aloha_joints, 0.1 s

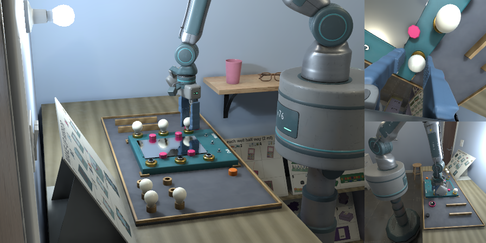R joints 25 48 118 1 14 139, 447 -193 62, 0 0 -100, 26 -96 0, 46. Torso joints 356. Base. Camera 948 1399 663, -28 -90 -34, -96 29 1
[0.437, 0.832, 2.066, 0.015, 0.239, 2.424, 0.51, 0.356, 0.000, 0.000, 0.000]

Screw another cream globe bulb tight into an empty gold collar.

[0.443, 0.828, 2.062, 0.018, 0.249, 2.412, 0.51, 0.356, 0.000, 0.000, 0.000]
